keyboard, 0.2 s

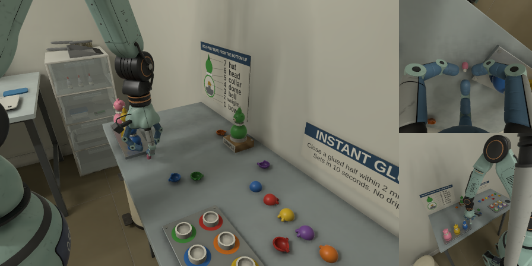R -170 411 665, 0 100 -1, -46 0 89, 24, tips 0 -20 132, 17 10 133, -18 10 133. Base. Camera 1239, -2 47 88, 100 4 0

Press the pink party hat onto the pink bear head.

> f9 s1
